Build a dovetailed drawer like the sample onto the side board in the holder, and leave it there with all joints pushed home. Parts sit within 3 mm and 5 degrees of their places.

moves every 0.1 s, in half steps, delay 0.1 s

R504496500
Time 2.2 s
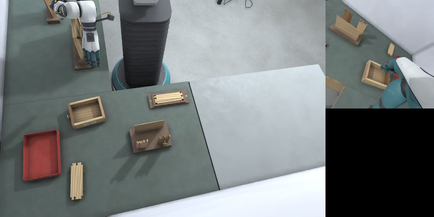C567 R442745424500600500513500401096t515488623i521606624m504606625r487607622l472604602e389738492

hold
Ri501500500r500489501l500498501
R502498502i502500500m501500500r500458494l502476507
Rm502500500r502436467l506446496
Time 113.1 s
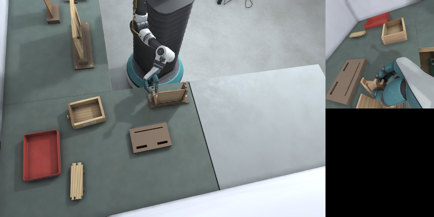C567 R517788400528556423404519478008t515533624i524557625m507557626r490540563l478539557e492780510

Rr500500497l501501498
Ri499497499l501501498
hold
Rm499496498r500501499l500500499
R502498502500500502500
hold
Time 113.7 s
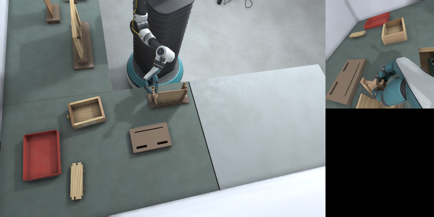C567 R517788400528557422404518478008t515533624i523556625m506556626r490541560l479540555e492780510

R504498502500500504500
R506498503
R506498503500500504500
hold
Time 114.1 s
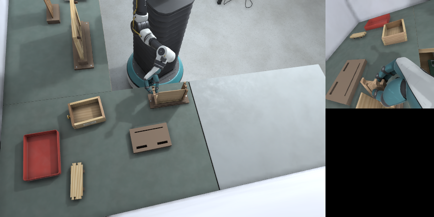C567 R518788401527557422404516478008t515533624i523556625m506556626r490541560l479540555e494780510

R504500502500500504500
hold
R506500503498500504500
hold
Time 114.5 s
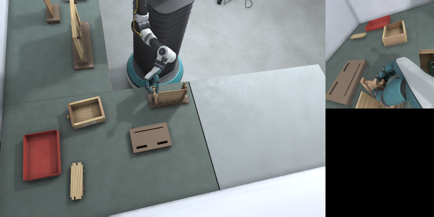C567 R518788401526557422403514478008t515533624i523556625m506556626r490541560l479540555e494780511

R506500503500500504500
R504500502500500504500
R506500503
R504500502500500504500
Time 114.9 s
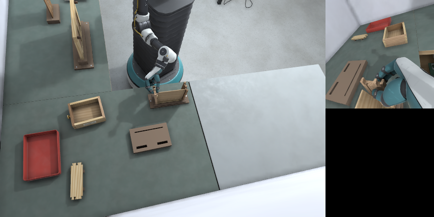C567 R519788401524557421403511478008t516533624i523557625m506556626r490541560l479540555e496781511

R506500503
R504500502500500504500
R506502503
R504502500498500504500
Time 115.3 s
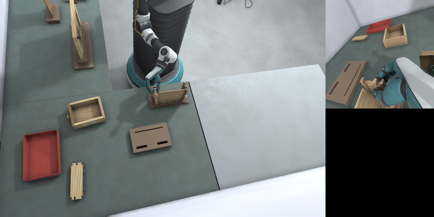C567 R520788401523557421403509478008t516533624i523557625m506556626r490541560l479540555e496781511

R506500503
R506500503500500504500
hold
R504502502500500504500
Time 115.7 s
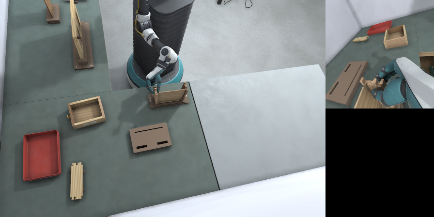C567 R520789401522557421403507478008t516533624i523556625m506556626r490541560l479540555e498781512

R504502502
R506502503500500504500
hold
R506500503500500504500
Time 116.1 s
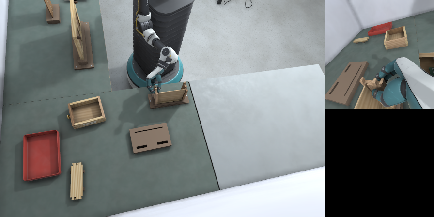C567 R521789401521557420403505478008t516533624i523556625m506556626r490541560l479540555e499781512

hold
R506500503500500504500t498506499i500498500
hold
R504502502498500504500
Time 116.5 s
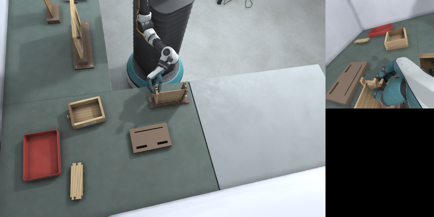C567 R522789401520557420403502478008t516533625i524557626m506556626r490541560l479540555e500781513

R504502502498500504500
R506502503500500504500
hold
hold
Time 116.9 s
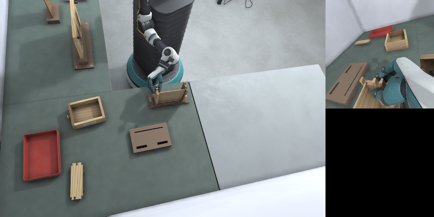C567 R522789402518557420403500478008t516533625i524557626m506556626r490541560l479540555e500781513

hold
R502498500
R502496500t499505499m500497499
Rt500502500i500499500m500499500
Rt500499500i500501500m500501500
Rt500497500i500504500m500503500
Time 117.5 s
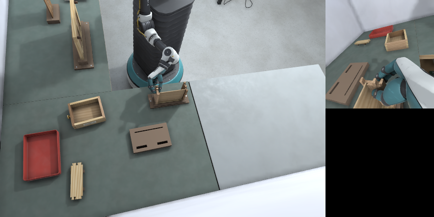C567 R522789401518557420403500478010t515532625i524557626m506557626r490541560l479540555e501781513

Rt500495500i500506500m500505500
R500496502t500489499i500513499m500513499r500500502l500500502
Rt500493499i500510499r500500503l500499504
Rt500497500i500507500m500507500
